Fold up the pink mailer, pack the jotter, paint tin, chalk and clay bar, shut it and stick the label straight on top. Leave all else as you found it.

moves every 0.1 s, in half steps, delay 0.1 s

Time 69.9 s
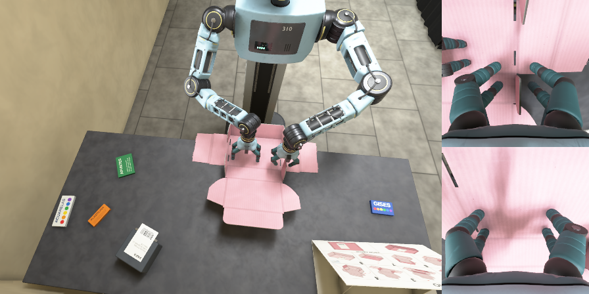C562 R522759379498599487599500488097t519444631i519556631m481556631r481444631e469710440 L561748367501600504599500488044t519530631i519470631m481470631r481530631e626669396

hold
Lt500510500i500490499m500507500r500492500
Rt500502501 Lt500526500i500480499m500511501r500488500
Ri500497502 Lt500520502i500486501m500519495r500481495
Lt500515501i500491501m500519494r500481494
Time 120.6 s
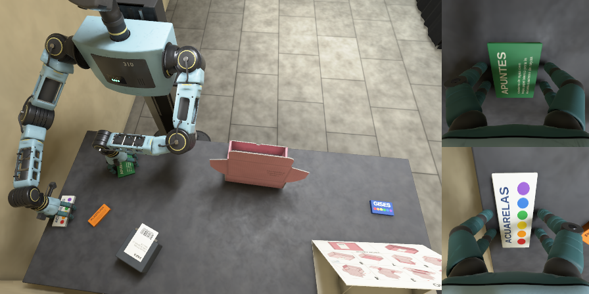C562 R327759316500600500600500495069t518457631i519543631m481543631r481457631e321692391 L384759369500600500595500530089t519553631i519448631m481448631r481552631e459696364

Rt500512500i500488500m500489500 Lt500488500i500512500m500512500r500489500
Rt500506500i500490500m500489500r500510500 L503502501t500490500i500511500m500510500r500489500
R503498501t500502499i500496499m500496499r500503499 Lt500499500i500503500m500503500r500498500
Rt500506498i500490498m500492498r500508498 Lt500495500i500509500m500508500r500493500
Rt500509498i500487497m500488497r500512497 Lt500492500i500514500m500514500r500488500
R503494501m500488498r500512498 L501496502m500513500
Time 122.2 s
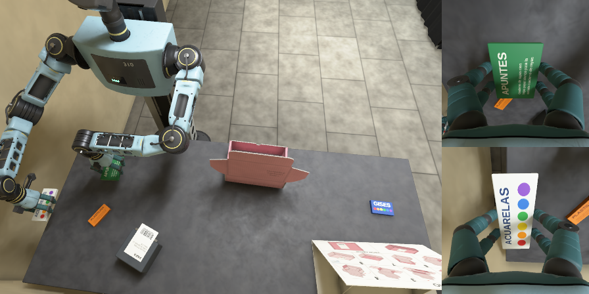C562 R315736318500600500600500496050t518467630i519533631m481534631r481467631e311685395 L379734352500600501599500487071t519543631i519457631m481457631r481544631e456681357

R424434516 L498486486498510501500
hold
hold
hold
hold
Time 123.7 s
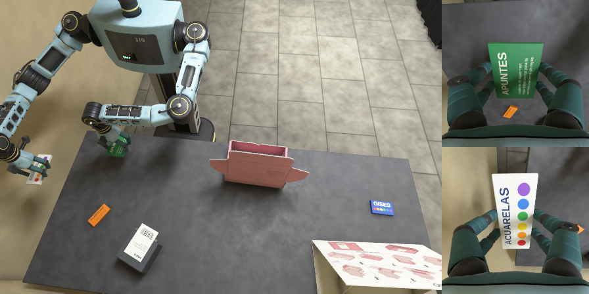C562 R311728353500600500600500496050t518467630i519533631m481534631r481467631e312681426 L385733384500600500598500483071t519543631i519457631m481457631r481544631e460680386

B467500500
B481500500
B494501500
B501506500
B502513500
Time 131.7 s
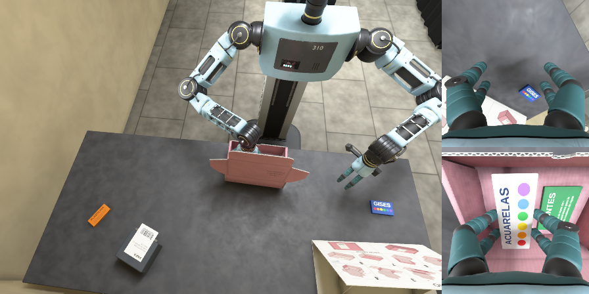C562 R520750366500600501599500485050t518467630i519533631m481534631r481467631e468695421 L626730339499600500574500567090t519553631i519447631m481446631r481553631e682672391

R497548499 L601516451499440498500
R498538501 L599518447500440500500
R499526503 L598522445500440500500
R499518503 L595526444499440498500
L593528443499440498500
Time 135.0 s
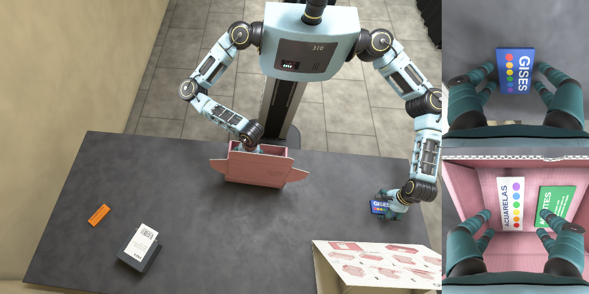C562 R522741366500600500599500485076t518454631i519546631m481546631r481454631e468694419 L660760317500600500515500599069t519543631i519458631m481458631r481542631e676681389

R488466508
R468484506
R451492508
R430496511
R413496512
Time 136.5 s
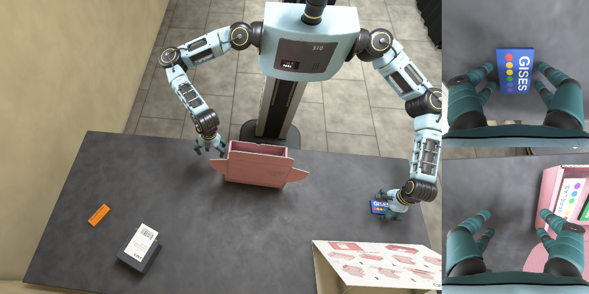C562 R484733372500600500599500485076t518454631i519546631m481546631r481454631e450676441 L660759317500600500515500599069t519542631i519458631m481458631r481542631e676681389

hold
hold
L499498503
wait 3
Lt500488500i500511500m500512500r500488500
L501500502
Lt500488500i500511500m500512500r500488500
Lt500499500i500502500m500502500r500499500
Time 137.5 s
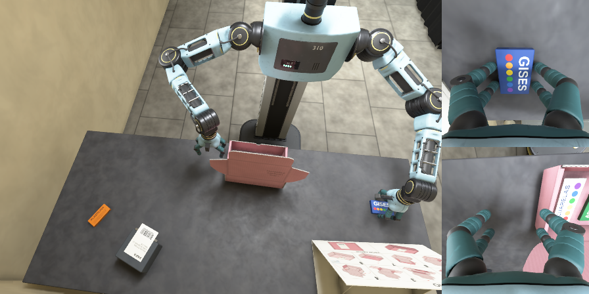C562 R484733372499600500599501485076t518454631i519546631m481546631r481454631e450676441 L660759317500600500515500599052t519533631i519465631m481466631r481534631e676681389

L498500501t500497499i500507499m500507499r500494499
Lt500494499i500512498m500512498r500489498
Lt500492499i500513498m500513498r500488498
L501496502
L501482502
L501462502
L501446502
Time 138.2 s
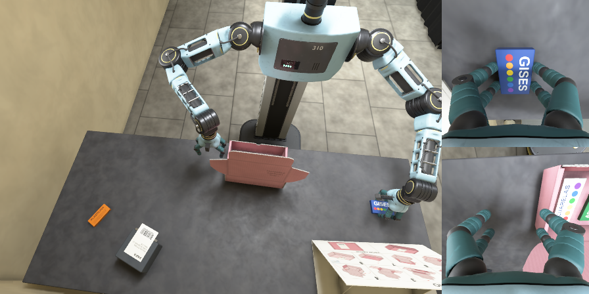C562 R484733372500600500599501485076t518454631i519546631m481546631r481454631e450676441 L660757317500600500515500599051t519533631i519466631m481467631r481533631e677680389

L502436504
L508428507
L516422510500498500500
L531416519
L542410524e534458526
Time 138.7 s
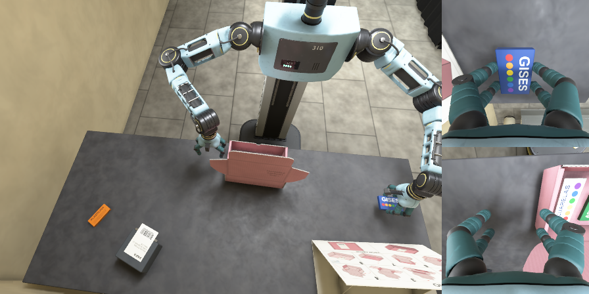C562 R484733372500600500599501485076t518454631i519546631m481546631r481454631e450676441 L662742318500600500514500599051t519533631i519466631m481467631r481533631e682674392

L556402531500498500500
L568398537
L579390542
L582390543502498499500
L559420532
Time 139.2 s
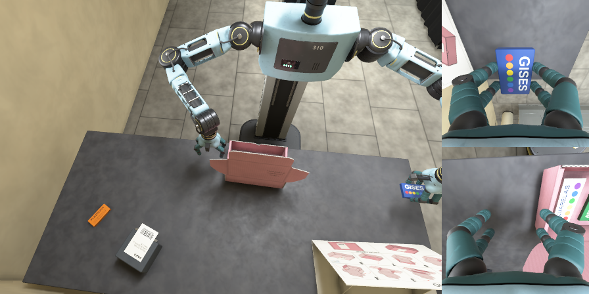C562 R484733372500600500599501485076t518454631i519546631m481546631r481454631e450676441 L675723324500600499513501599051t519533631i519466631m481467631r481533631e689667399

L533456518
hold
hold
hold
hold
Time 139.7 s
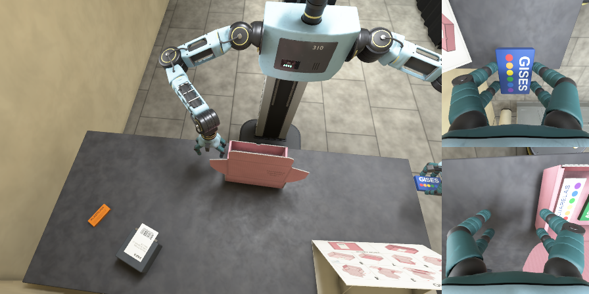C562 R484733372499600500599501485076t518454631i519546631m481546631r481454631e450676441 L681715327500600500512500599051t519533631i519466631m481467631r481533631e692663403

B501498500
B504492500
B508483500
L494496501500500500500 B513475500
R491504500499502498500 B517467500
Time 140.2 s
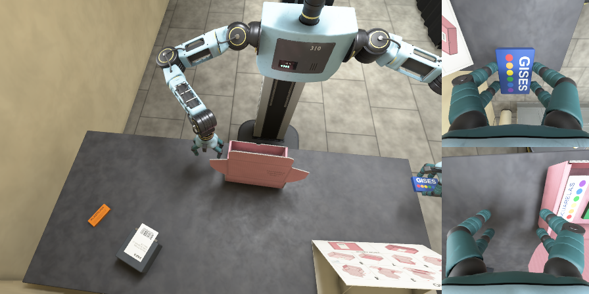C562 R479732371499600500599501485076t518454631i519546631m481546631r481454631e446676440 L677716326500600500512500599051t519533631i519466631m481467631r481533631e688663402

L494496501 B521459500
B524453500
B527448499
B528444499
B530441500
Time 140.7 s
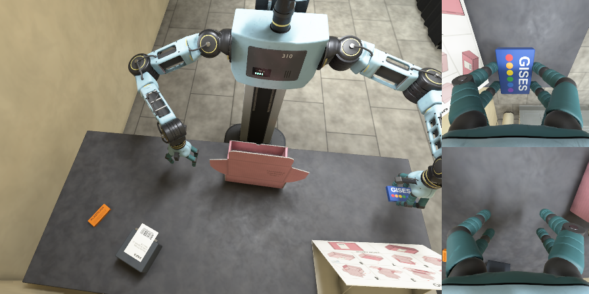C562 R452733362500600500599500484076t518454631i519546631m481546631r481454631e422676432 L650715316500600500512500599051t519533631i519466631m481467631r481533631e664663393

B531439500
B531439500
B530440500
B529442500
R502498504 B528445499
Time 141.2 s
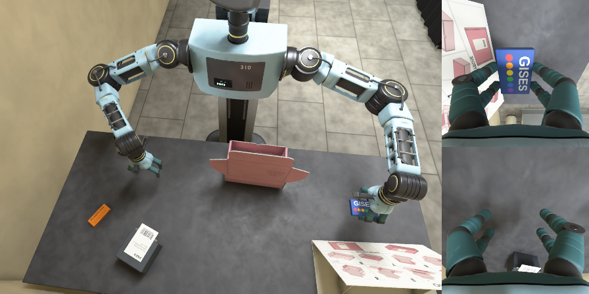C562 R414733349500600500599500484076t518454631i519546631m481546631r481454631e380676418 L611715304500600500512500599051t519533631i519466631m481467631r481533631e622663380

B526450499
B523456500
B519463500
B515470500
B511478500
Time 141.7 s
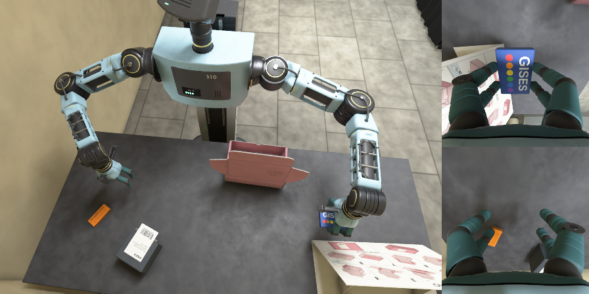C562 R390733342500600500599500484076t518454631i519546631m481546631r481454631e359676411 L588715296500600500513500599051t519533631i519466631m481467631r481533631e601663373

B507487500
hold
hold
hold
hold
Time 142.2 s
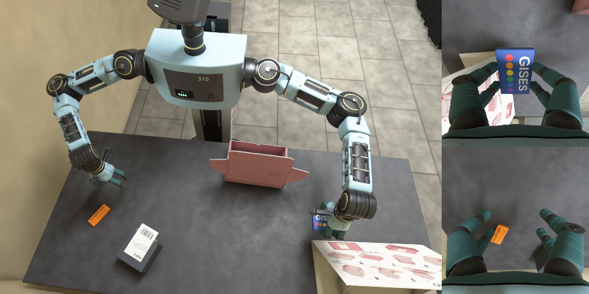C562 R386732340500600500599500484076t518454631i519546631m481546631r481454631e352676409 L584715294500600500512500599051t519533631i519466631m481467631r481533631e595663370

hold
R493502494500502500500
R471506463500516500500
R446512423500532500500
R427518395500544500500
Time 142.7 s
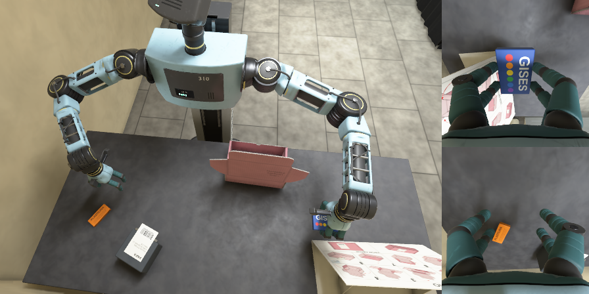C562 R384733337500600500598500479076t518454631i519546631m481546631r481454631e353676408 L583715294500600500513500599051t519533631i519466631m481467631r481533631e595663370

R417522384500550500500
R416522382498550501500
R420520390498548501500
R444512423496534502500
R471506461
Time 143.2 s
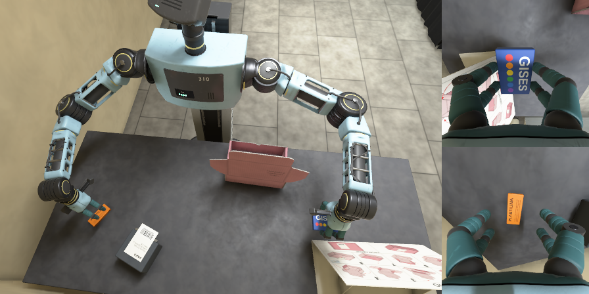C562 R365738312501600501584499446076t518454631i519546631m481546631r481454631e363683388 L583715294500600500512500599051t519533631i519466631m481467631r481533631e595663370

hold
hold
hold
hold
R502536510500502500500t500506500i500489500m500490500r500505500
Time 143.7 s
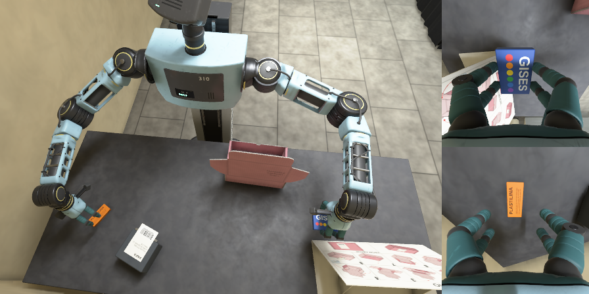C562 R364738310500600500583500444076t518454631i519546631m481546631r481454631e364683387 L583715294500600500512500599051t519533631i519466631m481467631r481533631e595663370

R506570517500504500500
R507588519500506500500t500506500i500495500m500495500r500505500
R505582515t500505500i500496500m500496500r500505500
R502568510t500505500r500505500
R501554506t500501500i500499500m500499500r500501500
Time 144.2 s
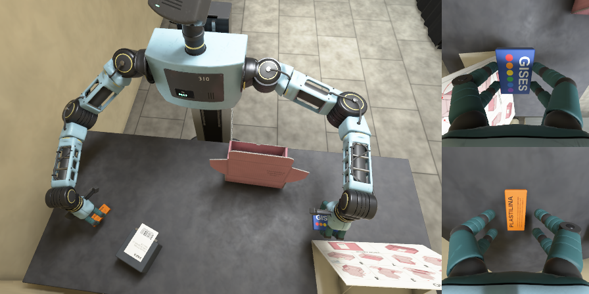C562 R365754313500600500581500441058t518463631i519537631m481537631r481461631e365688389 L583715294500600500512500599051t519533631i519466631m481467631r481533631e595663370

R499540503t500504500i500493499m500493499r500507500
R501528502t500501500i500499500m500499500r500501500
R501516502t500504500i500494500m500494500r500506500
Rt500499500i500502500m500502500r500501500
Rt500499500m500502500r500499500
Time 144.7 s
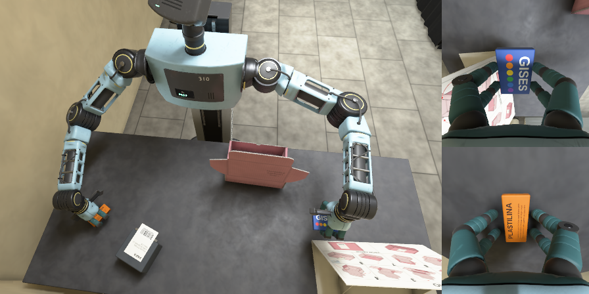C562 R365760313500600500581500441050t518466631i519532631m481533631r481466631e367690388 L583715294500600500513500599051t519533631i519466631m481467631r481533631e595663370

Rr500499500
Rr500499500
hold
Rt500512500i500488500m500488500r500512500
R499502503
Rt500512500i500488500m500488500r500512500
Rt500500499i500498499m500498499r500502499
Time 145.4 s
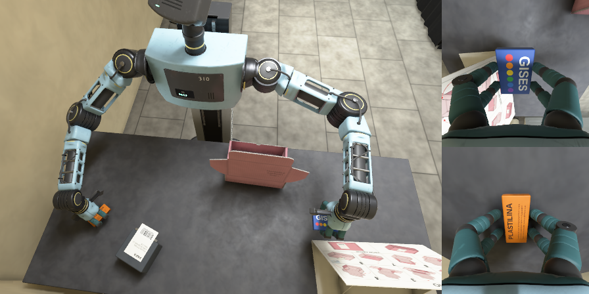C562 R365760313500600500581500441039t518473631i519528631m481528631r481472631e367690388 L583715294500600500512500599051t519533631i519466631m481467631r481533631e595663370

Rt500503499i500494498m500494498r500506498
Rt500506498i500488497m500489497r500511497
Rt500507498r500512497
hold
R500490500
R500474500
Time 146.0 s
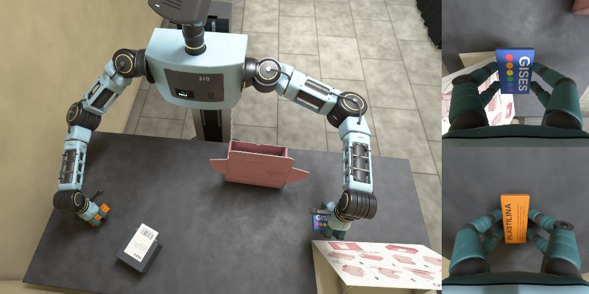C562 R365760313500600500581500441036t518474630i519526631m481526631r481474631e367690388 L583715294500600500513500599051t519533631i519466631m481467631r481533631e595663370

R500454500
R499436503
R498416496500498500500
R493396486500496500500
R492406482500494500500
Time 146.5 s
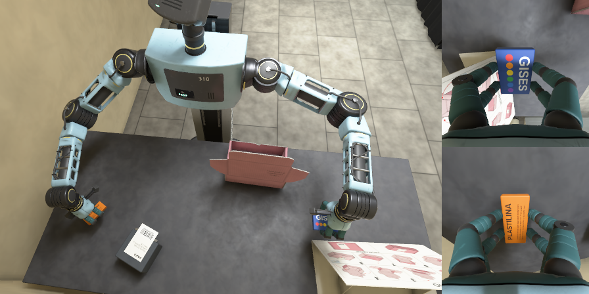C562 R365746312500600500581500442036t518474630i519526631m481526631r481474631e364686389 L583715294500600500512500599051t519533631i519466631m481467631r481533631e595663370

R494438487
hold
hold
hold
R499498503
hold
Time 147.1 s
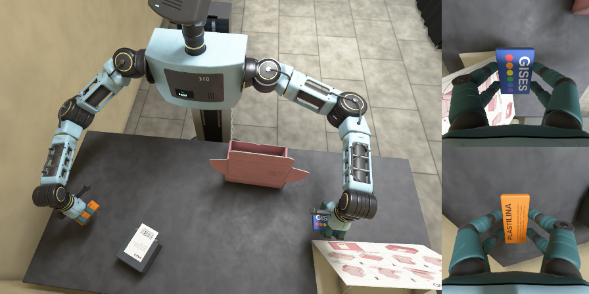C562 R364738310500600500582500443036t518474630i519526631m481526631r481474631e364684387 L583715294500600500513500599051t519533631i519466631m481467631r481533631e595663370

B496504500
B489510500
B481517501
B473523501
B467529501
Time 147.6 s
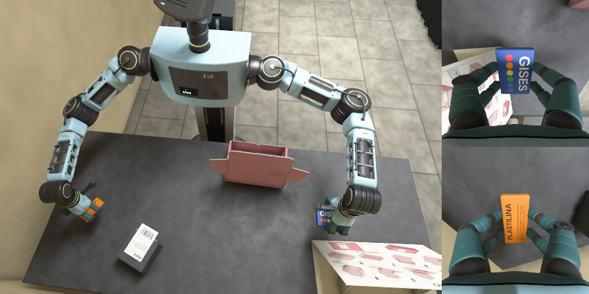C562 R370739314500600500583500444036t518474630i519526631m481526631r481474631e368684391 L589715299501600500512500599051t519533631i519466631m481467631r481533631e599663374

B461534501
B456537501
B453540501
B451543501
B449545501
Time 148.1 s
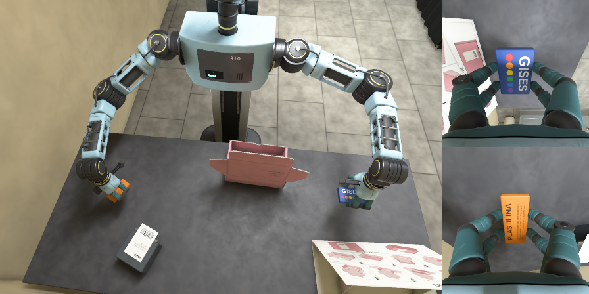C562 R396738337500600500583500444036t518474630i519526631m481526631r481474631e396684414 L615715322500600500512500599051t519533631i519466631m481467631r481533631e627663398

B449544502
B451543502
B453541501
B456538501
B461533501
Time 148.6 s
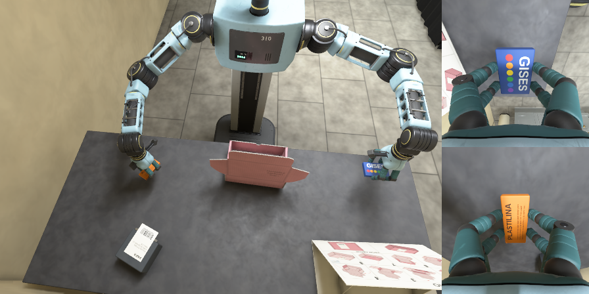C562 R421738357500600500583500444036t518474630i519526631m481526631r481474631e418684432 L641715343500600500512500599051t519533631i519466631m481467631r481533631e649663417

B468528501
B474523500
B481517500
B489510500
hold
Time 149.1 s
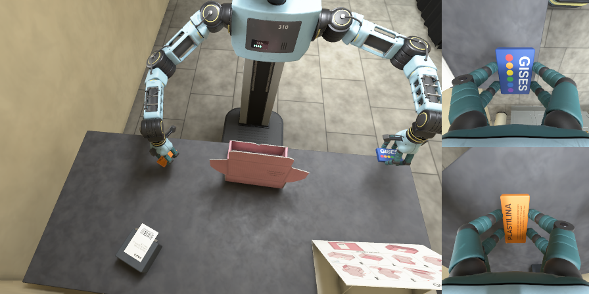C562 R437738370500600500583500444036t518474630i519526631m481526631r481474631e435684446 L656715356500600500511500599051t519533631i519466631m481467631r481533631e665663432

hold
L444498504500512500500
L395498512500524500500
L360498517500532500500
L349500518500534500500
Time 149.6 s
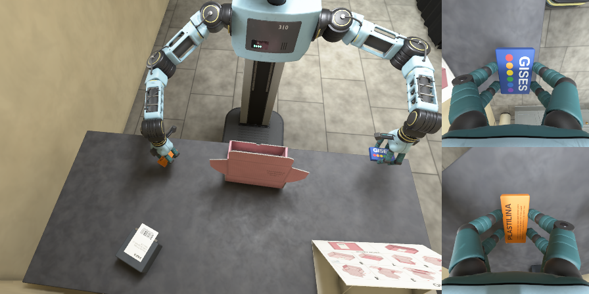C562 R437738370500600500583500444036t518474630i519526631m481526631r481474631e435684447 L643715358501600500522500598051t519533631i519466631m481467631r481533631e665664431

L348502514500534500500
L351504512501536502500
L357504512501536502500
L362504512501536502500e458516447
L369504513501536502500
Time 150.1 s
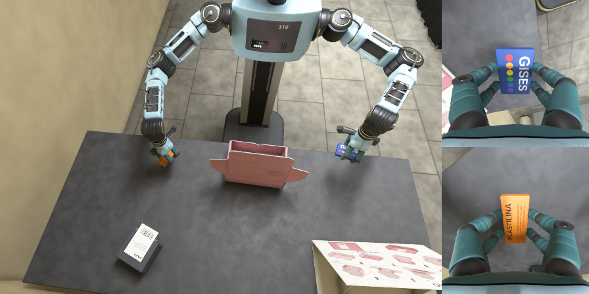C562 R436738370500600500583500444036t518474630i519526631m481526631r481474631e435684447 L612716361501600500546500589051t519533631i519466631m481467631r481533631e658668422

L373504511499536503500
L379506510498536501500
L383508510498536501500
L390510510500534500500
L394510510501534502500
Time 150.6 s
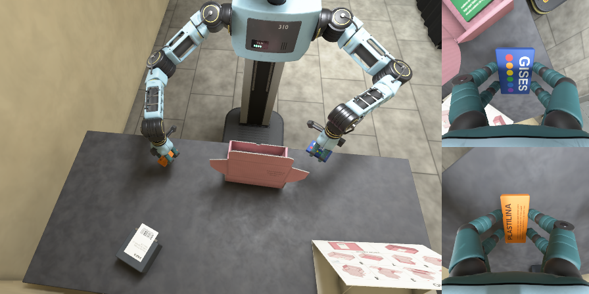C562 R436738370500600500583500444036t518474630i519526631m481526631r481474631e435684447 L589718363501600500565500576051t519533631i519466631m481467631r481533631e648671413

L402510508501536502500
L406510507499536503500
L410512507498536501500
L415512507498534501500
L421514506500534500500
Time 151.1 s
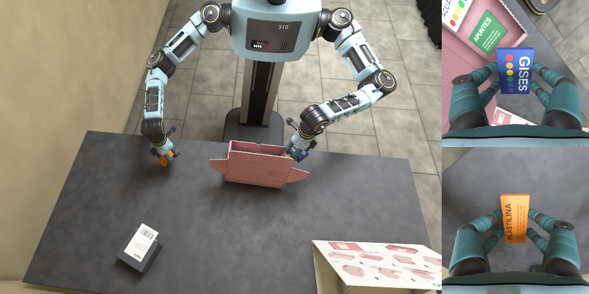C562 R436738370500600500583500444036t518474630i519526631m481526631r481474631e435684447 L566721364501600500584500554051t519533631i519466631m481467631r481533631e631675403

L427514505501536502500e441500477
L434514505501536502500
L440516504498536501500
L444516502498534501500
L450516501498534501500
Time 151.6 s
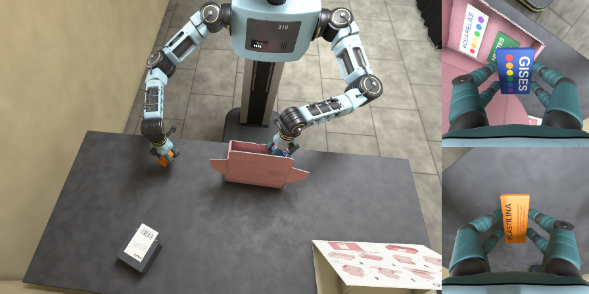C562 R436738370500600500583500444036t518474630i519526631m481526631r481474631e435684447 L553724365501600500594499533051t519533631i519466631m481467631r481533631e622675400

L456518501498534501500
L461520501498536501500
L467520500501536502500
L473520499501536502500
L479520499500536500500
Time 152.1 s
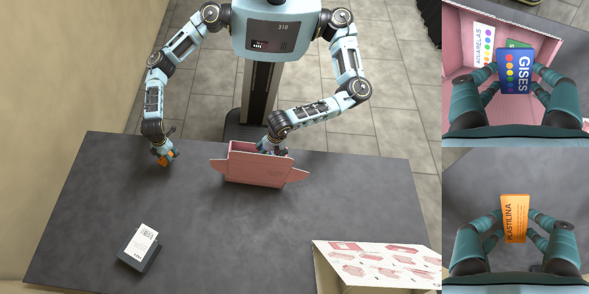C562 R436738370500600500583500444036t518474630i519526631m481526631r481474631e435684447 L543728365500600500600500508051t519533631i519466631m481467631r481533631e613676399

L486522498498534501500
L492524497498528501500
L498530496498522501500
L502542495500514500500
L506556495
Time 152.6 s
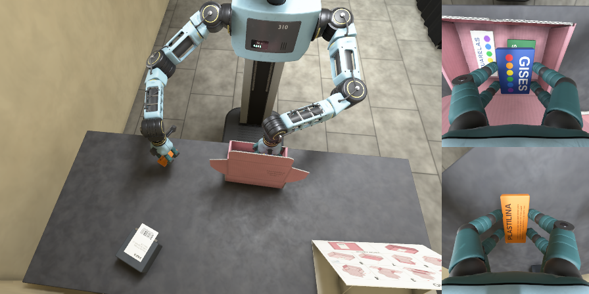C562 R436738370500600500583500444036t518474630i519526631m481526631r481474631e435684447 L541734364500600500599500486051t519533631i519466631m481467631r481533631e609677399

L508566494
L510568493
L509564496
L508554498
L504542500
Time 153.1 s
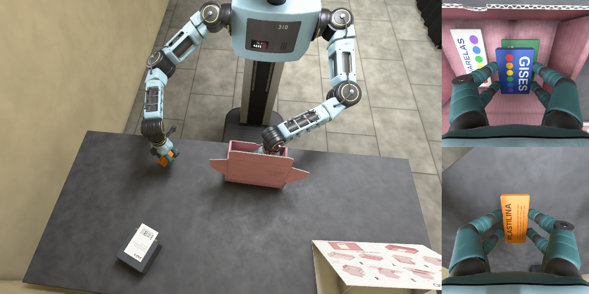C562 R436738370500600500583500444036t518474630i519526631m481526631r481474631e435684447 L542748362501600500599499485051t519533631i519466631m481467631r481533631e608682401

L503532501
L502526504
L502522504e494502501
L503516501
L503510501
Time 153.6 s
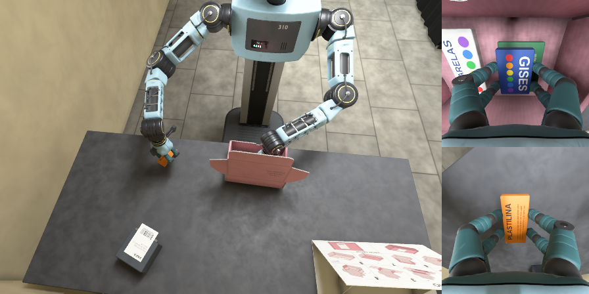C562 R436738370500600500583500444036t518474630i519526631m481526631r481474631e435684447 L542755362501600500599499484051t519533631i519466631m481467631r481533631e606685402

hold
hold
Rt500506499i500488496m500489497
hold
hold
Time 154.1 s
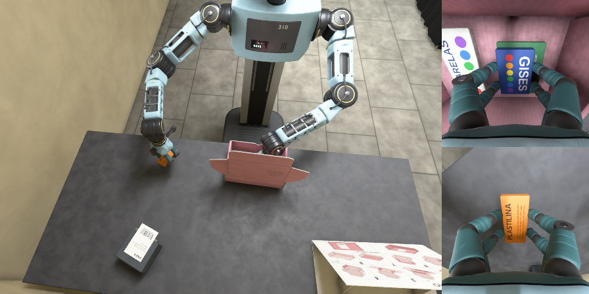C562 R436738370500600500583500444035t518474630i519525631m481526631r481474631e435684447 L542756362500600500599500485051t519533631i519466631m481467631r481533631e606685402

hold
hold
L505500502
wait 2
L505498502
hold
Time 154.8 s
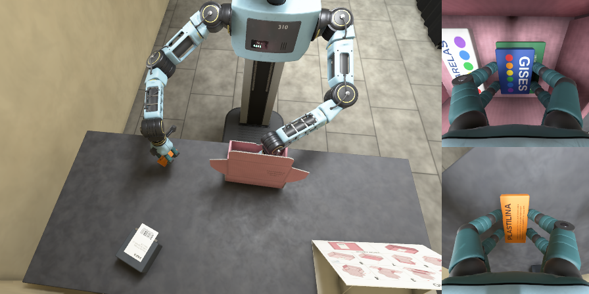C562 R436738370500600500583500444035t518474630i519525630m481526631r481474631e435684447 L542756362500600500599500485051t519533631i519466631m481467631r481533631e606685402

hold
hold
R524488513500482500500 Lt500496499i500506499m500507499r500494499
R547482524500464500500 Lt500499500i500501500m500501500r500499500
R570480527500460500500 L502500504t500502500i500498500m500498500r500502500
